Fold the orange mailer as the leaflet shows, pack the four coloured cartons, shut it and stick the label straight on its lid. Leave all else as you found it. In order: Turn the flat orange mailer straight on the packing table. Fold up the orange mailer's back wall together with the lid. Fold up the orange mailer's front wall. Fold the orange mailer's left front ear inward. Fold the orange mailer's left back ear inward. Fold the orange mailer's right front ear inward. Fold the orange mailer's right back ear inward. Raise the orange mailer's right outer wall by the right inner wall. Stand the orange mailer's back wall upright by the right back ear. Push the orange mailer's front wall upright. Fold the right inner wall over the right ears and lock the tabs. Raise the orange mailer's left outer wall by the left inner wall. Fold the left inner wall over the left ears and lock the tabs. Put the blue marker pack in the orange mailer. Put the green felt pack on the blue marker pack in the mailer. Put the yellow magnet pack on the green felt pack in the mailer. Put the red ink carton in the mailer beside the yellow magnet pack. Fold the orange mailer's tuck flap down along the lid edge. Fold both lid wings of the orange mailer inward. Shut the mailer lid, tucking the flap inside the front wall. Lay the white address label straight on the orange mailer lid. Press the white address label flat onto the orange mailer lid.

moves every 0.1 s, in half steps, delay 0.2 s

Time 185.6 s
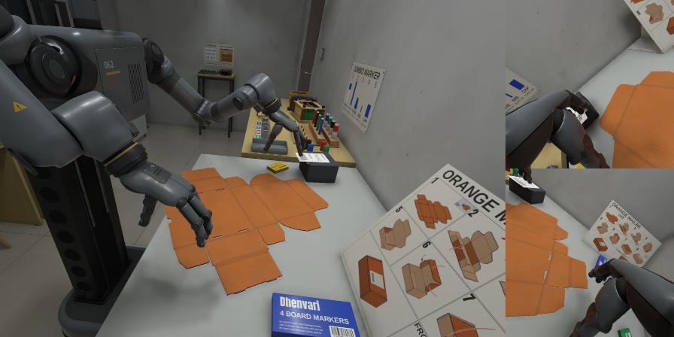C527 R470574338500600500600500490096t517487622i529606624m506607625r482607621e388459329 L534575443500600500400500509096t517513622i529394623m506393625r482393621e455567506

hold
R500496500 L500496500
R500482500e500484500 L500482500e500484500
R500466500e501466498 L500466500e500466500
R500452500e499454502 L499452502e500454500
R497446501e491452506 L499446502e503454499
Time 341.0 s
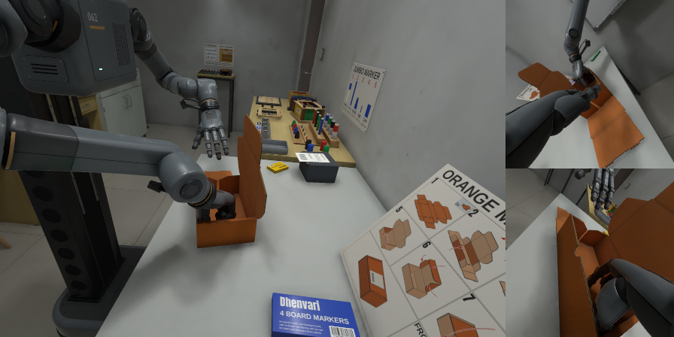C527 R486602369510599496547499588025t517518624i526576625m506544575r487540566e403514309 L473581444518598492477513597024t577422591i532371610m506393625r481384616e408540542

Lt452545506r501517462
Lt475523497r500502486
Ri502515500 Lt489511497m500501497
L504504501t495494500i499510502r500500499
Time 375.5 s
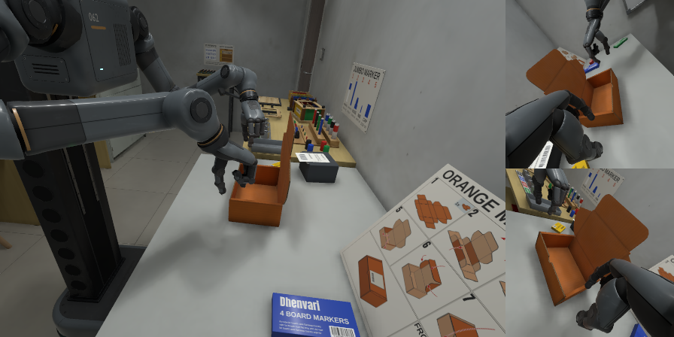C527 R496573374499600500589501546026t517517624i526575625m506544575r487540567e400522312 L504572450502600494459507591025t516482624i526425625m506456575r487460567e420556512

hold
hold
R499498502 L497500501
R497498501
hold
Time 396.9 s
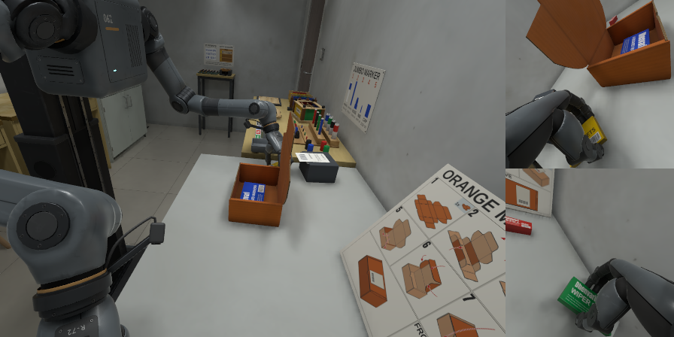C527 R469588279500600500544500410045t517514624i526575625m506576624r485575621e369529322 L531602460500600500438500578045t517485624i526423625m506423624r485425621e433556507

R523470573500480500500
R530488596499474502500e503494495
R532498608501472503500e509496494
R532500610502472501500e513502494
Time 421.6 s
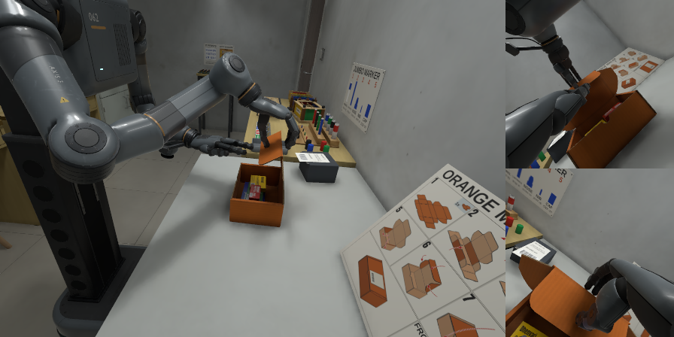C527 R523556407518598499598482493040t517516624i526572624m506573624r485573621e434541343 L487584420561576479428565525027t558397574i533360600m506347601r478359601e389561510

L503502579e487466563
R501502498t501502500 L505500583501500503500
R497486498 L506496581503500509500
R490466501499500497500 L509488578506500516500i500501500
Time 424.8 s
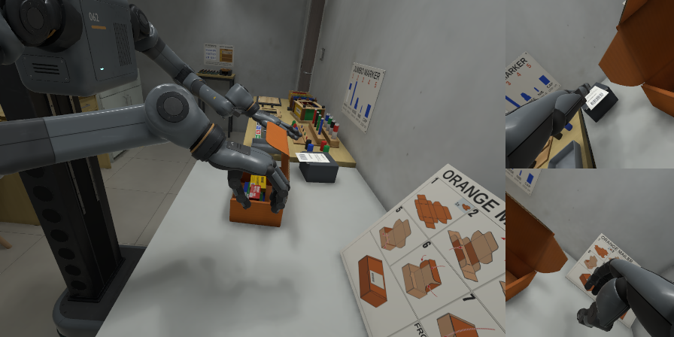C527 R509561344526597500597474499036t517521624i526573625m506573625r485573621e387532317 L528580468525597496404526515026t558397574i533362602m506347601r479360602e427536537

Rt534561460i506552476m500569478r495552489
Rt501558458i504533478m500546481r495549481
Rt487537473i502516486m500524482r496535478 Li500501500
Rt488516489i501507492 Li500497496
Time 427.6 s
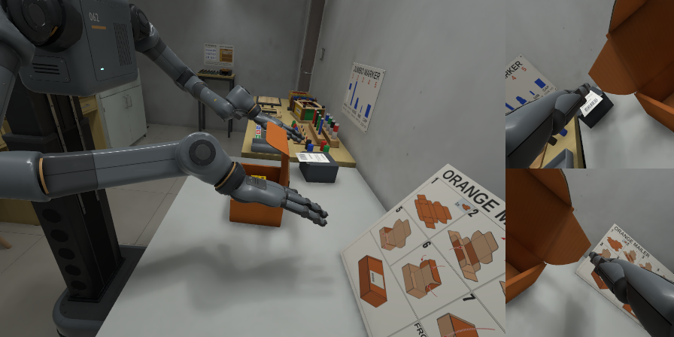C527 R517581351526597500597474498027t558603574i533641599m506653601r478644597e395544327 L529580461525597496404526515027t558397574i533360600m506347601r478359601e430539532

R483498515 L479500491
R478498514t501500500 L477500492t501500500e492500504
R476498518 L472500488t502500500e492502504
R474498521t505498500 L468498483t502500500e491506503
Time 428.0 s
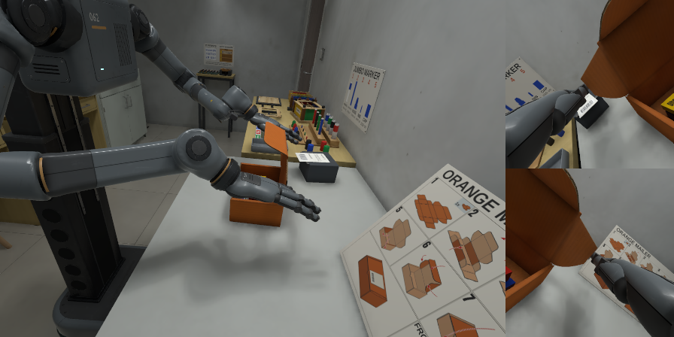C527 R515581354525597500597475498026t554604574i533641599m506653601r478644597e393544327 L526580458525597496405526515026t555396574i533361601m506347601r479359601e429540532

R471498526t506498500i500502498 L466500480t505502500i500501500e488508499
R469498532 L463498473t508503500i500497496e489508495
R471498541498494499500t513496500 L461498465500506500500t512504500e494508494
R477500542497488501500t512496499i500501498 L468500462503510499500t514505500
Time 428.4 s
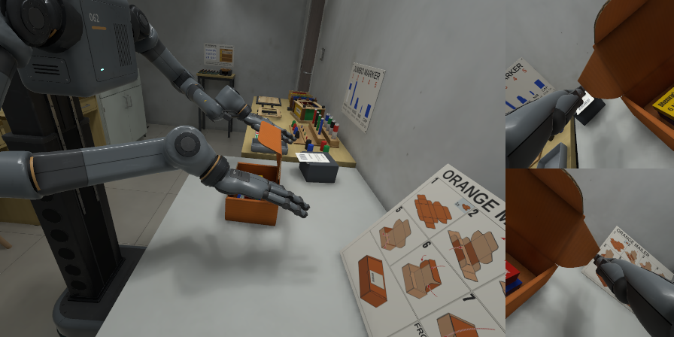C527 R509581357525597500597475497024t547606574i533641599m506653601r478644597e388545328 L520581456525597496404526514023t547393574i533361601m506347601r478359601e427541533

R488502536497480501500t511496499i500502497 L482502466503518499500t512504500
R500502529497472501500t510497499 L495502471503528499500t509503500
R512500522498466499500t508497499i500502497 L507500478502534501500t509504500i500501500
R519498515500464500500 L515498484500536500500t505502500i500497496
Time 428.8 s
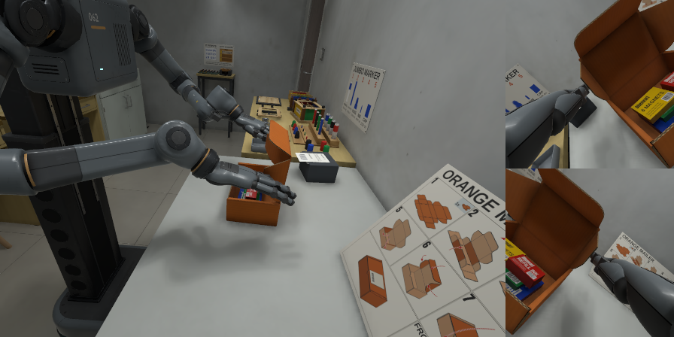C527 R504581365526597502596474504027t558603574i533641599m506653601r478644597e385545329 L513580449526596494406527520027t558397574i533360600m506347601r478359601e426542532

R517496507500474500500t504498500 L517498489500528500500t503501500
R508498503500488500500t502499500 Lt501500500r500501500
Rt499500500 Lr500497496
Rt499500500 Li500501500
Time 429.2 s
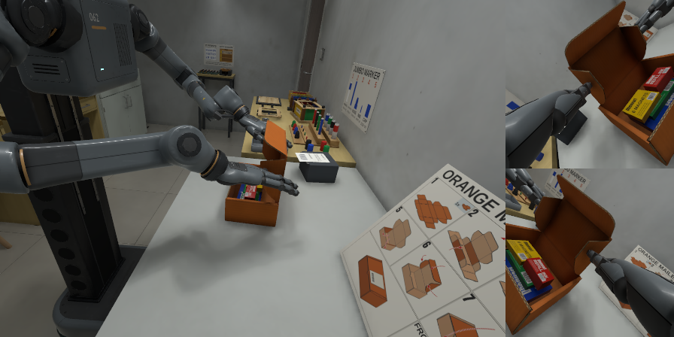C527 R507581368525597507593474526029t564601573i533641599m506653601r478644597e391537321 L516580445524596488413526542028t563399574i533361601m506347601r478359601e430537535

Rt498501501 Lt499500500
Rt496502501
Lt499499500i501495494
Rt498501500 L500500500t501500500e483524486
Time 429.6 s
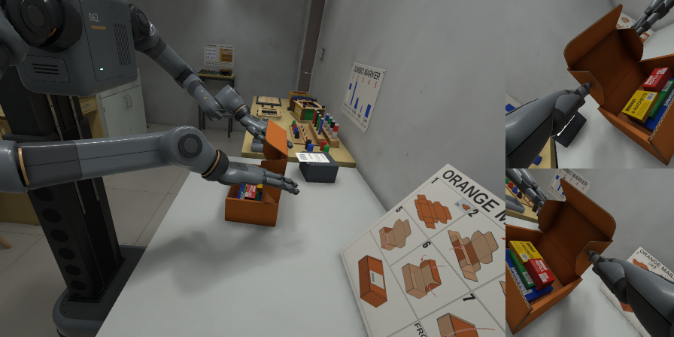C527 R507581368525596508593474527029t562601573i533641599m506653601r478644597e391537320 L516580445523596488414526543027t561398574i533362603m506347601r479359601e431536535

Lt500500499e462552470
Rt498501500 L499498497t501500499e454564457
Rt499500500 L499498497501500498500t500500499e452562449
Li500501500e452558442
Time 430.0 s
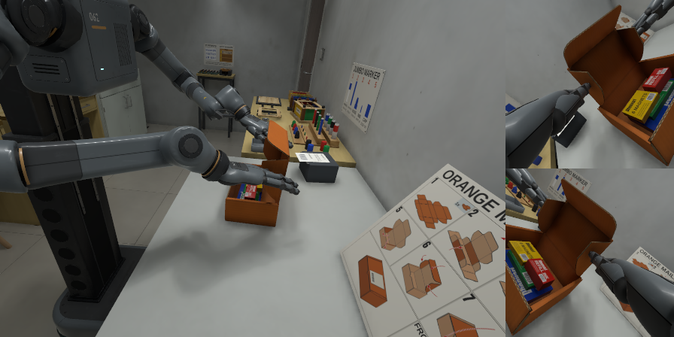C527 R507581368525596508593474527027t559603574i533641599m506653601r478644597e391537320 L516580445523597488413526543027t559397574i533360601m506347601r478359601e427541532

Rt501499500 Lt500500501i500497496e452554435
Rt501500500 L502500501t502501501e452552427
Rt500500501 Lt501501501e455546420
Rt500501500 L501500498e457538414
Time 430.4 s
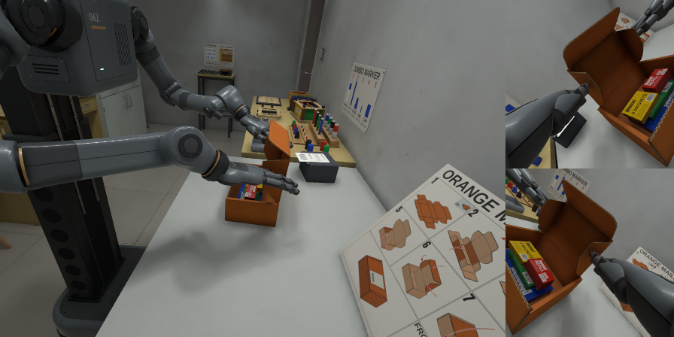C527 R507581368525596508593474527027t558603574i533641599m506653601r478644597e391537320 L516580445523596488414526543026t558397573i533362602m506347601r478359601e417554520

Rt501500500 Lr500501500e460530411
Rt502499500 Lt500499500i500501500r500497496e474518437
Rt502499500 L500500500i500497496
Rt502499500
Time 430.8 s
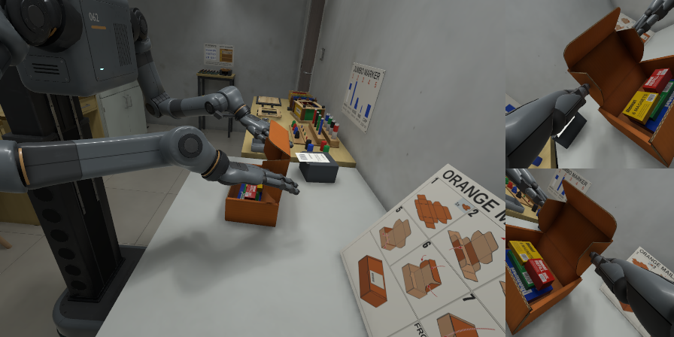C527 R507581368525596508593474527026t557603574i533641599m506653601r478644597e391537320 L516580445523596487414527543027t558397574i533360600m506347601r479359602e407562503

Lt501501499
hold
Rt501500500i500502497
Ri500503496e492522519 Lt501500500i500501500
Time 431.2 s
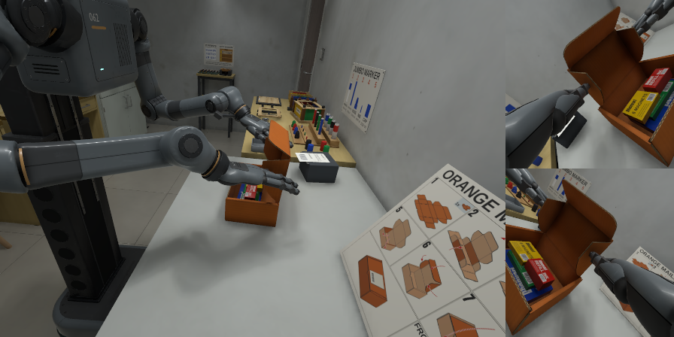C527 R507581368525596508593474527027t558603574i533641599m506653601r478644597e391537320 L516580445523596488414526543026t557396574i533360600m506347601r478359601e406563500

Ri500503497e484546542 Lt502500500i500497496
Re482556556 Lt501500500
R500498500t501500499e485556562
Re487554566 Lt499500500
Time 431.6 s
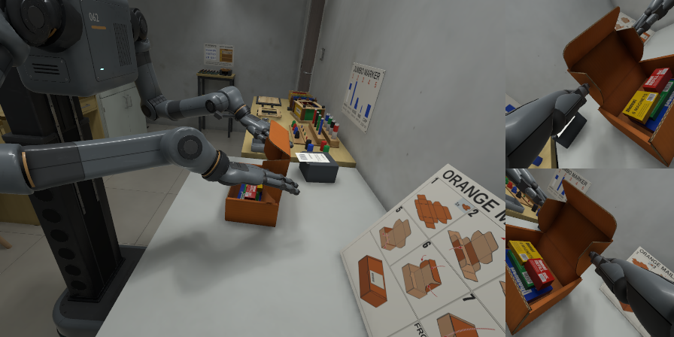C527 R507581368525596508593474527027t559603574i533641599m506653601r478644597e389542325 L516580445523596488414526543026t557397574i533362602m506347601r478359601e406563500

Ri500501498e491552571 Li500501500
R501500498e495548576
Rt501500500i500499500e499542581
R500500500e501538585 Lt500500501i501495494
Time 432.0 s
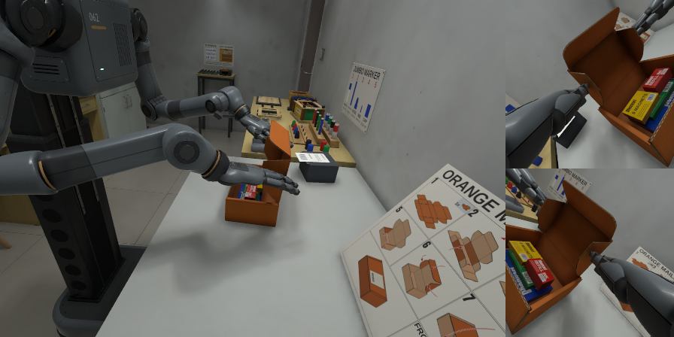C527 R507581368525596508593474527028t558603573i533643596m506653601r478644597e387553338 L516580445524596488414526543026t556396574i533360601m506347601r478359601e406563500

R500500500t500500501e507532587 Lt499500500
Rt501499501e511528589 Lt498499500r500501500
R500500500t502499501e511518570 Lt497499500r500497496
Rt499500500e506508535
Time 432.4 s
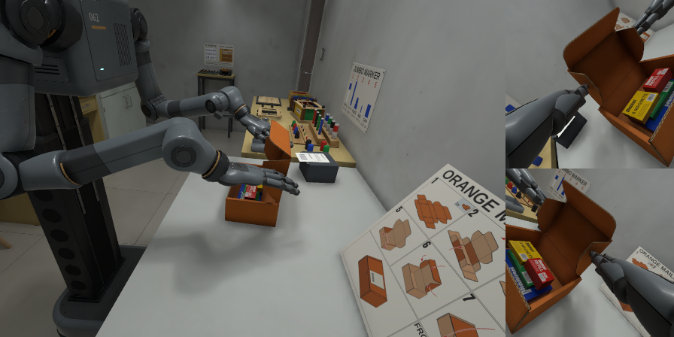C527 R507581368525596508593473527027t558604574i533642596m506653601r478644597e387561356 L516580445524596488414526543025t554396574i533361601m506347601r478359601e406563500

Rt500499500 Lt498499500i500501500
Rt498500500 Li500497496
Rt501500500i500501500
Lt501500500
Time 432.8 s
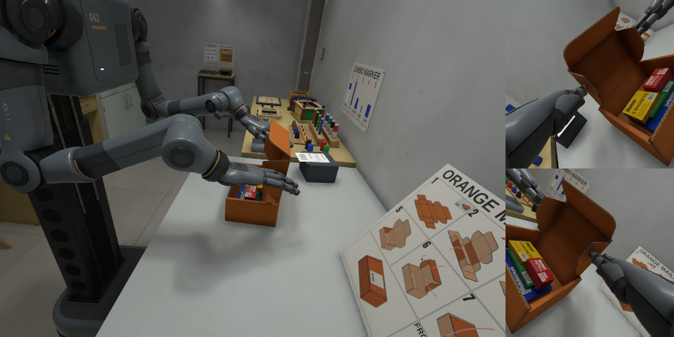C527 R507581368525596508593474527028t559603574i533642596m506653601r478644597e388563365 L516580445524596488414526543024t551395574i533361601m506347601r479359601e406563500

Rt501500499 Lt502501500
R504498505500502500500 L504498491500494500500t503501500
R509498508499504502500 L508496481500484500500t504502500
R510498507499504502500 L506498480502486501500t503501500
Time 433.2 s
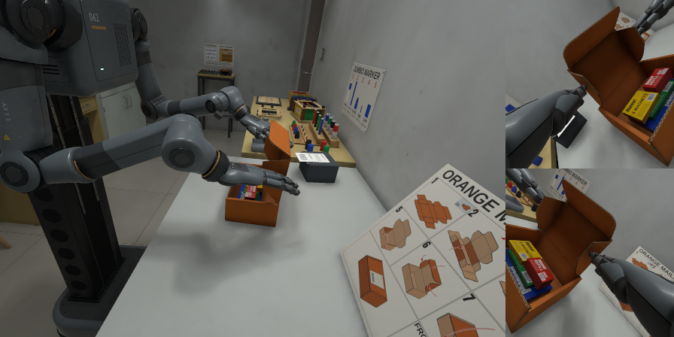C527 R507581368525596508593474527028t558603574i533643596m506653601r478644597e388563365 L516580445523596488414526543024t551394574i533360600m506347601r478359601e406563500

Ri500501499 L503498488502492501500i500501500
Li500497496
R497500505 L496500499t502500500
R486500507 L484500499t501500500
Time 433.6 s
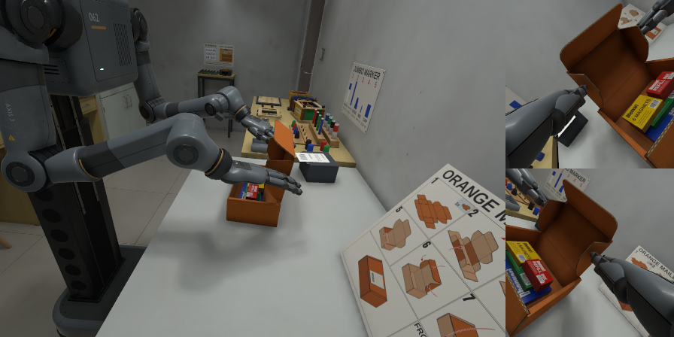C527 R509580369525597507593474525028t557604574i533643596m506653601r478644597e390564366 L517580442524597490410526535025t551395574i533361601m506347601r478359601e407563494

R471502507t501499500 L469502499r500501500
R460506507501496496500 L460506502499504494500t502501500r500497496
R457512507500492493500t500500501i500498501 L455512503497510493500i500497496
R458520506501488491500t504499500 L456520505497514491500i500497496
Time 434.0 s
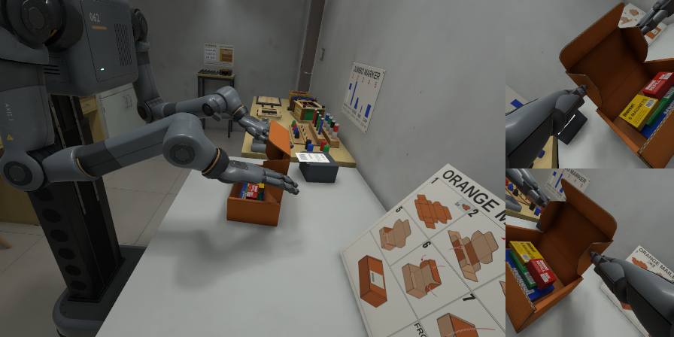C527 R506581370525597507593474525028t557604574i533644595m506653601r478644597e387564367 L514580442524597491410526535025t551395574i533360600m506347601r479359602e404564494

R461528508502484489500t503499500i500499499 L460528502497514491500i500497495
R466536508504482491500t501499500i500498501 L464534500497516491500i500498495
R470542509503482492500i500498501 L465540498497518491500t501500500
R475544509500482493500i500497503 L471544497497518493500i500501499
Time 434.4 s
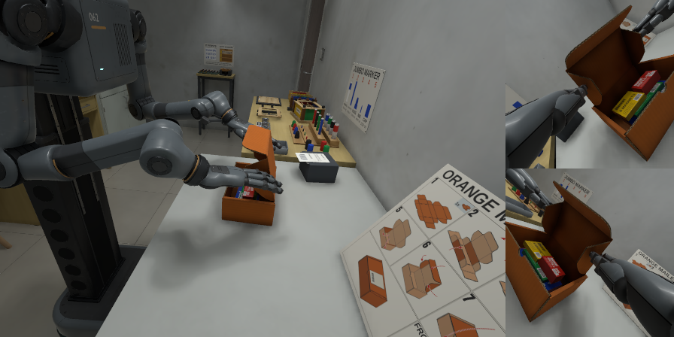C527 R498584371531594511590467529029t559603574i534644594m506653601r478644597e375562366 L506583444530594486414533539026t552395574i533358597m506347601r478359601e393564499

R477548509499482494500i500497504 L476548496499518494500t500499500
R484544509498482496500t499501500i499496505 L482542495500518493500
R490536508497486498500i499496506 L487534494503516495500t501500500i500503505
R497524508t501500500 L492524494t503502500i499504506
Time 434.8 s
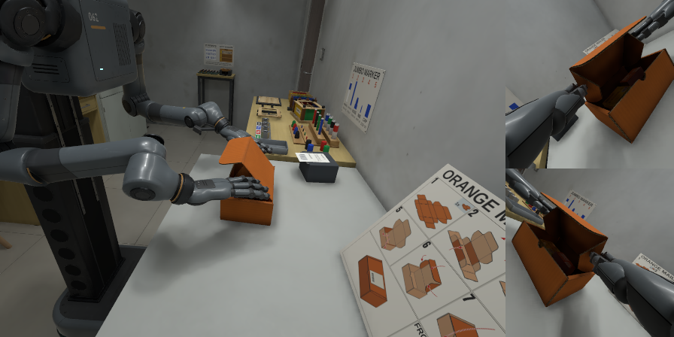C527 R492591371538591518584458535029t558603574i534645592m506653601r478644597e367559361 L501591445535591478420541544028t552395574i534354591m506347601r478359601e385562506

R500514507495492504500i499496506 Lt504502500i499508509
L496508492506506502500i499507509
Ri499496506 L498506492i499508509
Rt503500499i499495506 Li499506508
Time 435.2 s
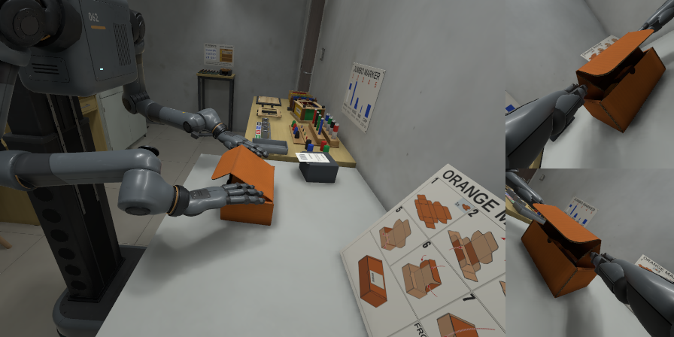C527 R491595370540589521581455537028t557604574i534644594m506653601r478644597e365557358 L499595446537590475423544546029t552395574i534353590m506347601r478359601e384561509

Ri499494507 Li499508510r500501500
Lt502500499i499508510r500497496
R500506507t503499500 L499506494
R500500493t502499500 L500498507t501500499i499507509
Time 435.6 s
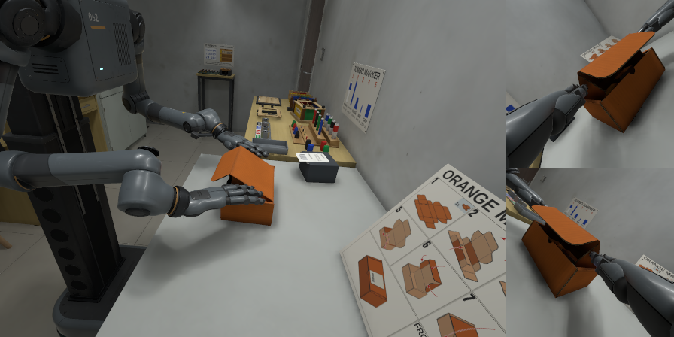C527 R491595370540589521581455538028t558604574i533643596m506653601r478644597e365557357 L499595446537590475423544546028t553396574i534354592m506347601r479359602e384561509

R498490474 L502488526t501500500i499506507
R494470462t502499500 L502470540t501500500i499505506
R488450456t500500501i500502497 L499452545t502500501i500499499
R483428457i500504496 L495428544i500497496
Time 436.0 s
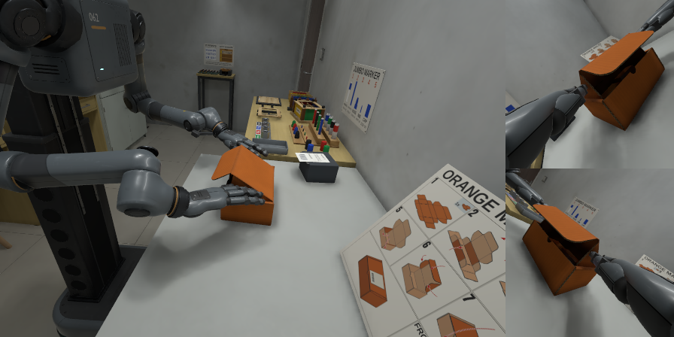C527 R491595368539590521581456539026t559603574i533639601m506653601r478644597e365556355 L499594448536590476424544548025t553395573i533360600m506347601r478359601e385560513

R480416461t498501500i501504496e487482472 L491416542t502501501i500496496
R487440477t500500499 L494440527t503501500
R496478492t499500500 L498478511i500499499
Rt499500500 Li500500499
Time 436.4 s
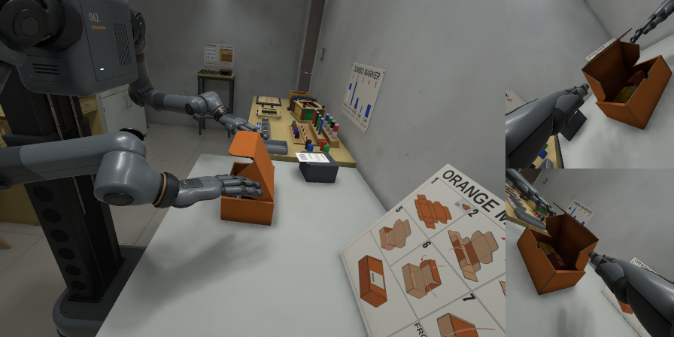C527 R487581359538590519581457540028t559603574i533642597m506653601r478644597e363553348 L498580458536590477424543549027t556396574i533358598m506347601r478359601e385555524

R501500498 Li500500499r500501500
Lr500497496
Lt508506503i500504504m500502502r500501500
Lt522530519i499512513m500511511r502516510
